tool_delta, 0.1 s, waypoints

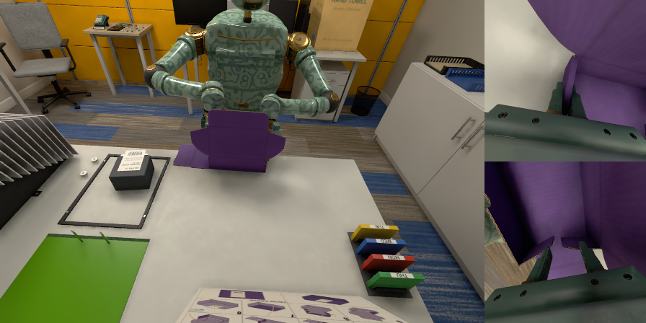R -94 568 713, -2 100 -9, -2 -9 -100, 52. L 117 608 685, -5 85 -52, -100 -3 5, 11. Base. Camera 1409, 2 68 73, 100 -4 0

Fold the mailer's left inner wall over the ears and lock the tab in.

R498499509502500500501 L500499504501499501489 B500500500
